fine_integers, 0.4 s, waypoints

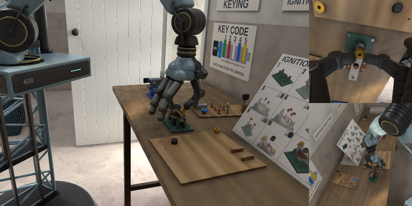R 594 199 78, -1 -1 -100, -58 -82 1, 13, tips 0 -21 159, 30 94 176, 0 16 160, -30 95 177. Camera 887 -555 376, -44 83 -33, 88 48 3
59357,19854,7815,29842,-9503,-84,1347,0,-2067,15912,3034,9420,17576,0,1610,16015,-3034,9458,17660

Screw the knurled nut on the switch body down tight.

59316,19969,7799,26839,-16079,-30,0,0,-581,14976,3034,9429,17568,0,-584,14713,-3034,9447,17668
